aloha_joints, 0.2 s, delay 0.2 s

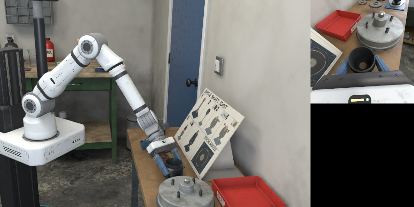R joints -11 41 105 68 -26 136, 741 41 57, 72 -27 -64, -35 -94 0, 72. Torso joints 453. Camera 1177 -907 648, -46 83 -30, 87 50 4
[-0.193, 0.707, 1.826, 1.183, -0.452, 2.371, 0.66, 0.453]

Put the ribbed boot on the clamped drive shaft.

[-0.195, 0.689, 1.829, 1.211, -0.447, 2.341, 0.57, 0.453]
